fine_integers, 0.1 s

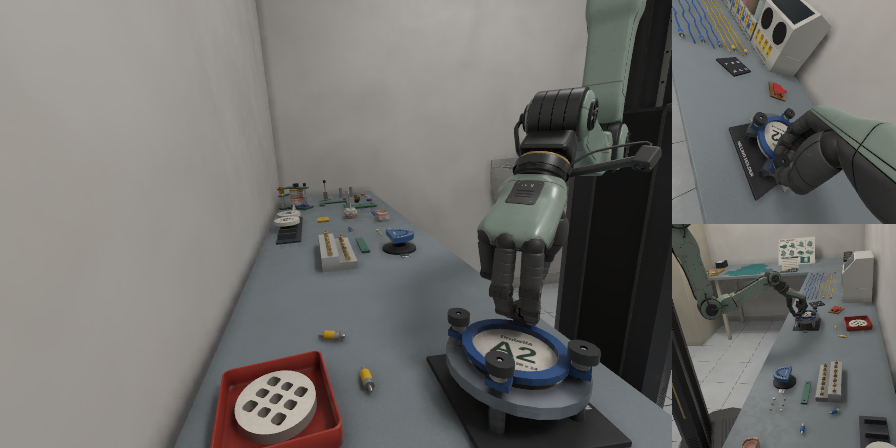R 552 141 95, 0 0 -100, 98 19 0, 14, tips 14 39 148, 31 72 149, 8 74 150, -14 52 67. Camera 929 355 317, -44 -86 -25, -87 48 -8
55220,14074,9493,19982,24242,-35,1444,1426,3934,14770,3138,7223,14912,762,7353,14960,-1426,5213,6729

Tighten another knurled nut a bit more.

55306,14033,9596,22804,21629,-33,52,2430,6506,13885,2876,6259,14579,746,6103,14422,-1430,5222,6733
